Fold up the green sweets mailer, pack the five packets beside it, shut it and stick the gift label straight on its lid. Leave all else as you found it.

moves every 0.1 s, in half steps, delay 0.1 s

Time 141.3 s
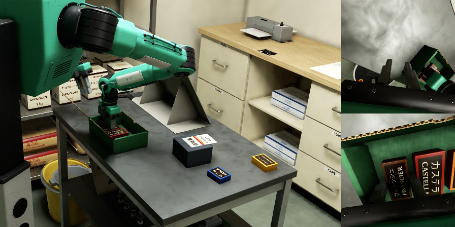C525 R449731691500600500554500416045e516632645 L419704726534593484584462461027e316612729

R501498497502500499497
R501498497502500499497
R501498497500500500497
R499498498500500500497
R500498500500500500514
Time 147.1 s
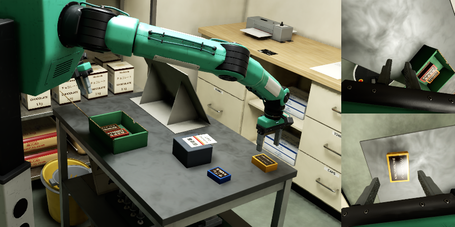C525 R604712639500600500418500443082e550609580 L419704726534593484584463461027e316612729

R496526500500508500500
R494552500500516500500
R492562501500514500500
R496552500
R496548500
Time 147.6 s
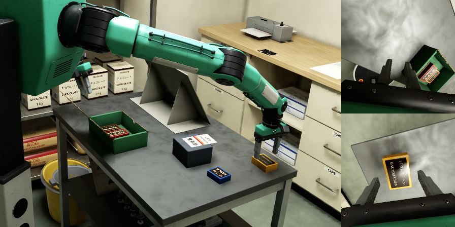C525 R604722639500600500413500450082e548614584 L419704726534593484584463461027e316612729

R497542497
R495526498
hold
hold
R497496499
R499496498500500500497
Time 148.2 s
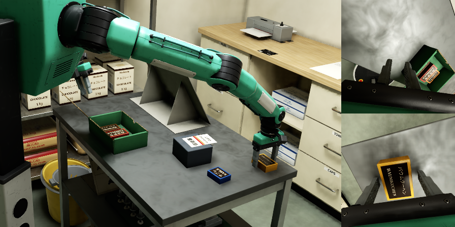C525 R604730639500600500413500450082e546620588 L419704726534593484584463461027e316612729

Re501500513
hold
hold
R496496500500500500497
hold
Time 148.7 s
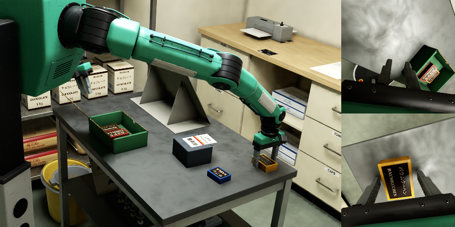C525 R604730639500600500413500450076e547620589 L419704726534593484584463461027e316612729

R497496499500500500497
R497496499
R497496499500500500497
hold
R497498499500500500497
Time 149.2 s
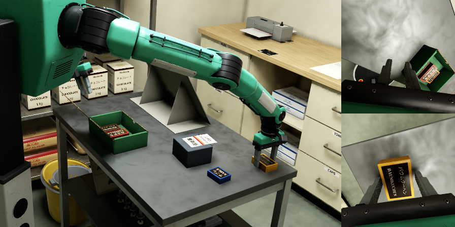C525 R604730639500600500413500450070e547620589 L419704726534593484584463461027e316612729

R496498500
R496496500500500500497
hold
R497496499499500498497
hold
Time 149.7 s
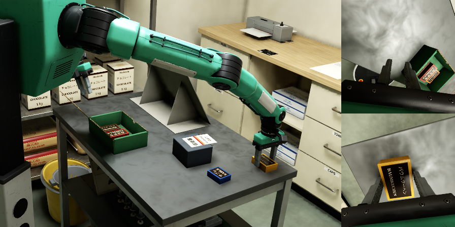C525 R604730639500600500413500450061e547620589 L419704726534593484584463461027e316612729

R497496499500500500497
hold
R497496499500500500497
hold
R497496499502500499497
R497496499502500499497
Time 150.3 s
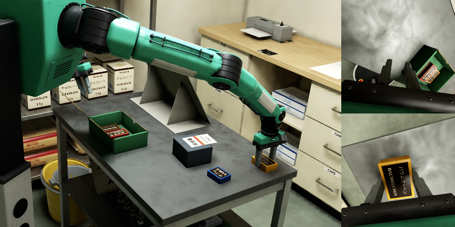C525 R604730639500600500413500450057e547620589 L419704726534593484584463461027e316612729

R497496497500500500497
R497498497500500500497
R497498499500500500497
R496496500500500500497
R496496500500500500497
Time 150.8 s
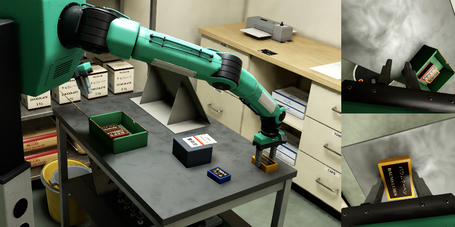C525 R604730639500600500413500450057e547620589 L419704726534593484584463461027e316612729

R497496499500500500497
R497498499500500500497
R497498499500500500497
R496496500500500500497
R496490500500500500497
R497460499502500499497
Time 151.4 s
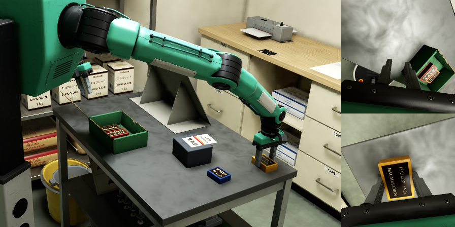C525 R604730639500600500413500450057e547620589 L419704726534593484584463461027e316612729

R497428499502500499497
R493412498500500500497
R479418502500498500497
R446430510500494500497
R412444517500488500497
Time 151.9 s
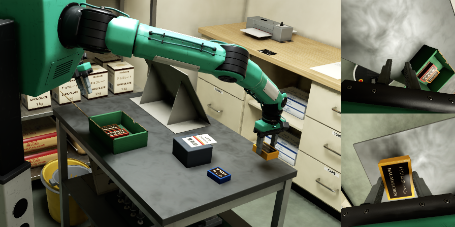C525 R602714639500600500414500450057e550609580 L419704726534593484584463461027e316612729

R388454520500484500497
R379462521500484500497
R376464522498484501497
R374464523498484501500e501482491
R374466523501484502500
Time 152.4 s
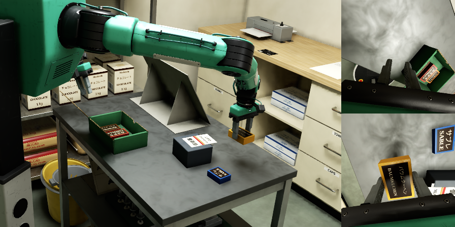C525 R576703645501600500421501439057e550601568 L419704726534593484584463461027e316612729

R375466525501484502500
R376468522498482501500
R376470522498482501500
R376480522501474502500
R376492522501464502500e504504548
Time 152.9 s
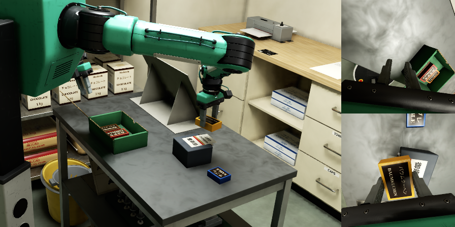C525 R544695651501600500431500428057e550599568 L419704726534593484584463461027e316612729

R374506523500450500497e504506565
R375518525500440500497
R376526522500436500497
R376528522500434500497
R376528522500436500497e486530602
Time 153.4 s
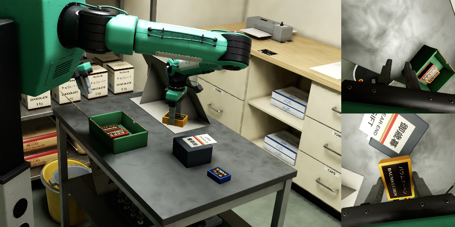C525 R512698658501600500469500405057e551602584 L419704726534593484584463461027e316612729

R376528522501434502497e477528612
R376528522501434502500e469528615
R378528522500436500497e461532616
R376530522500436500500e451536618
R386526521500440500500e447534606
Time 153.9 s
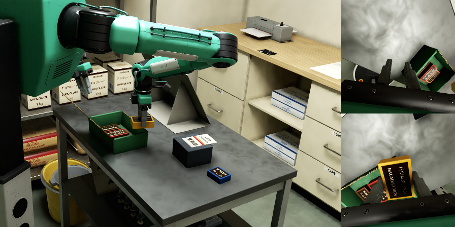C525 R481706664501600500528500404057e544610611 L419704726534593484584463461027e316612729

R425516512500460500500e463518570
Re486508525
R499498498
hold
hold
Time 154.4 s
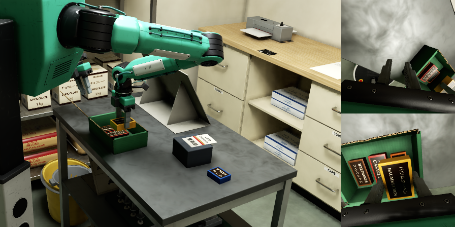C525 R465710667501600500554500416057e537615626 L419704726534593484584462461027e316612729

hold
hold
R501498497
hold
hold
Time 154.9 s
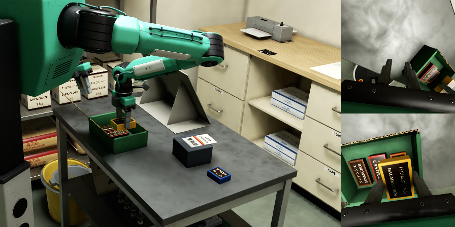C525 R465710668500600500554500416057e537615626 L419704726534593484584462461027e316612729

hold
hold
R497530499
R493560498
R495572498e481540512
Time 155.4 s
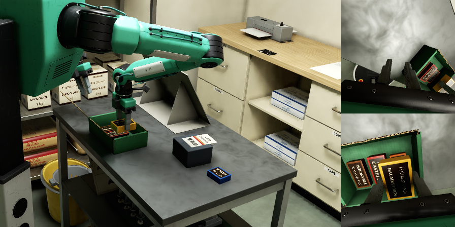C525 R465714667501600500554499416057e537616626 L419704726534593484584462461027e316612729

R497558499
R499534498
R499512498
hold
hold
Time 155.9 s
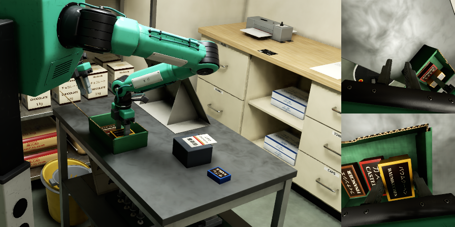C525 R464723668500600501554501416057e534622627 L419704726534593484584462461027e316612729

R501506497497500499514
R501506497497500499506
hold
hold
R499496496
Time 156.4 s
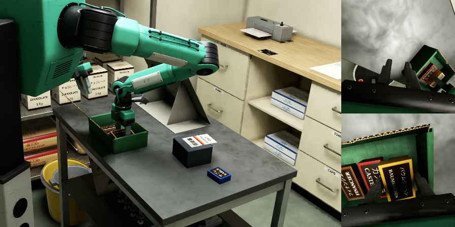C525 R465725668500600500554500416063e534623627 L419704726534593484584462461027e316612729

hold
hold
hold
R499460498
R501422497
R505406496e522444491
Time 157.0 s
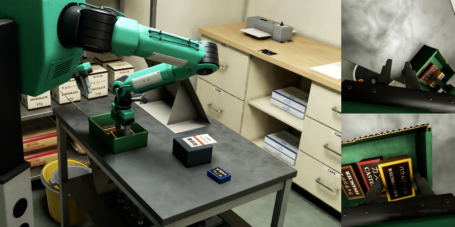C525 R464722667500600499554499416063e534622627 L419704726534593484584462461027e316612729

R508418493e520448490
R506448493e512466493
hold
hold
hold
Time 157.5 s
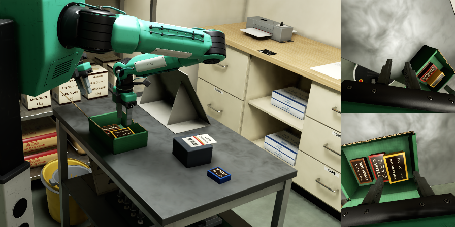C525 R466705667500600500554500416063e538612625 L419704726534593484584462461027e316612729

hold
hold
hold
R499498496
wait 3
R536488477502532499516
R575480456502564499500
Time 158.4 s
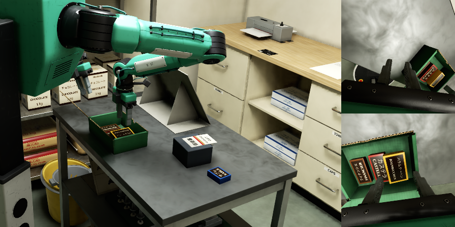C525 R466706666500600500554499416063e538612625 L419704726534593484584462461027e316612729

R602478437501580502500e551478371
R607484433501582502500e542474366
R608486435500584500500e531478364
R607488439500582500500e519478366
R607490439498582501500e510474372
